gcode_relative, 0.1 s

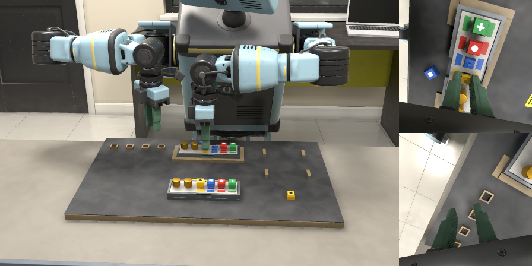R 341 -224 79, -1 0 -100, 76 65 -1, 26. L 402 -72 54, 0 0 -100, 100 0 0, 14. Base. Camera 1578 -5 644, -90 -6 -43, -6 100 -1

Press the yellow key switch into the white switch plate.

T2 G91 G1 X0.0 Y0.1 Z-4.2 A0.0 B0.0 C0.0 S7.6
